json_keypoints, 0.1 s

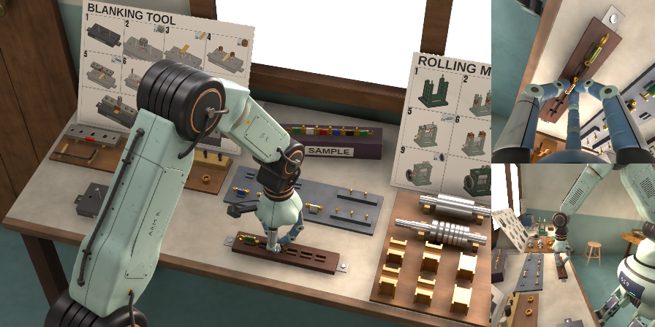R 378 -213 834, -5 1 -100, 99 -13 -5, 7, tips 0 -14 146, 8 6 145, -8 6 145. Camera -641 -396 2171, 67 16 -73, 18 -98 -5
{"arm": {"points": [384.4, -214.9, 953.5, 365.1, -211.6, 834.3, 391.5, -215.0, 833.0], "thumb": [0.0, -13.9, 146.2], "index": [8.2, 6.0, 144.7], "middle": [-7.9, 5.8, 145.2]}}

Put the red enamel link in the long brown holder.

{"arm": {"points": [384.4, -214.9, 961.5, 364.9, -211.6, 842.4, 391.7, -215.1, 841.0], "thumb": [0.0, -13.0, 146.2], "index": [8.0, 5.6, 144.3], "middle": [-8.4, 6.4, 145.4]}}
